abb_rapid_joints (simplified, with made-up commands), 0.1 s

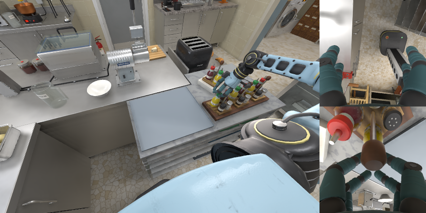R joints 58 106 -77 93 -63 61 28, 364 -556 140, 26 22 -94, -65 76 0, 22, tips 19 -18 131, 19 20 131, -19 10 128, -19 -10 128. L joints 10 120 7 116 -55 92 -64, 357 359 356, 0 0 -100, 0 -100 0, 112, tips 19 66 131, 19 -66 131, -19 -66 131, -19 66 131. Torso joints 798. Base. Head -30 52. Camera 117 -38 612, 53 -31 -79, -50 -87 0
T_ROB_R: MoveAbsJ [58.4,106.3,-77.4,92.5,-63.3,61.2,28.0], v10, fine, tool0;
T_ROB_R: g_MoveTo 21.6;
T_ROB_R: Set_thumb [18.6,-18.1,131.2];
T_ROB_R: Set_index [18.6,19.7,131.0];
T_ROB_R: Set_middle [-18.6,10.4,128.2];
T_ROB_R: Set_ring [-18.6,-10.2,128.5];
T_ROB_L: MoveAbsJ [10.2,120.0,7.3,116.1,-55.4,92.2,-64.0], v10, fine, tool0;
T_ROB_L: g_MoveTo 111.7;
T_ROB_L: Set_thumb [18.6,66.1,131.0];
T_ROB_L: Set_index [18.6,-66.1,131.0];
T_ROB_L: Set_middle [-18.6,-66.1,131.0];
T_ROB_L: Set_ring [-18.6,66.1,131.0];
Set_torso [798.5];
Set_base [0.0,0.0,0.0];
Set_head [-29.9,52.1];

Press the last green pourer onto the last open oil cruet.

T_ROB_R: MoveAbsJ [58.3,106.5,-77.3,93.0,-63.4,61.0,28.3], v20, fine, tool0;
T_ROB_R: g_MoveTo 6.3;
T_ROB_R: Set_thumb [18.6,-12.0,129.5];
T_ROB_R: Set_index [18.6,9.7,127.9];
T_ROB_R: Set_middle [-18.6,9.9,129.0];
T_ROB_R: Set_ring [-18.6,-10.5,128.6];
Set_head [-29.8,52.0];
